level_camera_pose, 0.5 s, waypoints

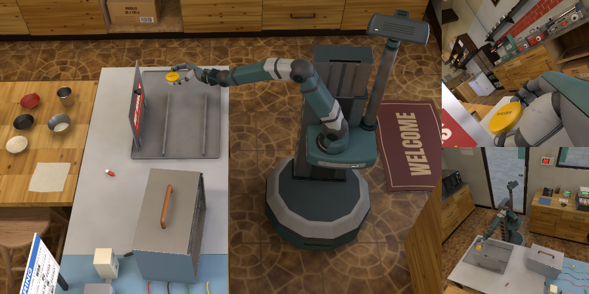R -264 1658 1635, -93 24 -29, -31 -4 95, 49, tips 15 13 124, 21 79 125, 4 74 125. Base. Camera 1775, -3 80 60, 100 3 0
R434915659407524471469496595049t500500500i500500500m500500500 B500500500

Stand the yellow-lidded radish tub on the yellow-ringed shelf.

R467906624413524458455495589034t501511499i500492499m500497499
